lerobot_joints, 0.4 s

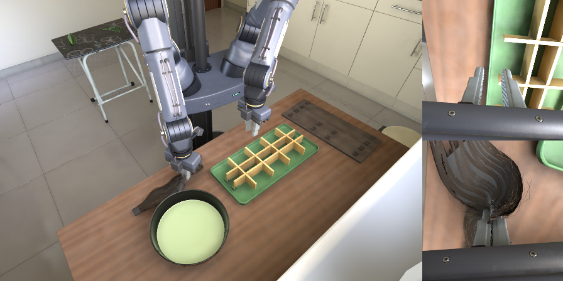R joints -3 41 -24 108 -8 28 51, 431 -297 26, 0 0 -100, 85 52 0, 1. L joints -28 48 6 100 -30 47 -25, 416 -23 99, 1 0 -100, 99 15 1, 24. Torso joints 513. Base. Camera 946 -443 748, -62 30 -72, 47 88 -4
{"right_j1.pos": -3.2, "right_j2.pos": 41.4, "right_j3.pos": -24.0, "right_j4.pos": 108.2, "right_j5.pos": -8.2, "right_j6.pos": 27.8, "right_j7.pos": 51.2, "right_grip.pos": 1, "left_j1.pos": -27.9, "left_j2.pos": 48.4, "left_j3.pos": 6.2, "left_j4.pos": 99.9, "left_j5.pos": -30.4, "left_j6.pos": 46.8, "left_j7.pos": -24.9, "left_grip.pos": 21, "t1.pos": 512.6, "forward.pos": 0.0, "left.pos": 0.0, "turn_left.pos": 0.0}

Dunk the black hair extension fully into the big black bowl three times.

{"right_j1.pos": -3.8, "right_j2.pos": 40.2, "right_j3.pos": -24.3, "right_j4.pos": 108.2, "right_j5.pos": -8.1, "right_j6.pos": 28.9, "right_j7.pos": 51.5, "right_grip.pos": 34, "left_j1.pos": -28.1, "left_j2.pos": 40.1, "left_j3.pos": 9.7, "left_j4.pos": 93.4, "left_j5.pos": -25.8, "left_j6.pos": 61.7, "left_j7.pos": -29.7, "left_grip.pos": 21, "t1.pos": 512.6, "forward.pos": 0.0, "left.pos": -0.1, "turn_left.pos": 0.0}
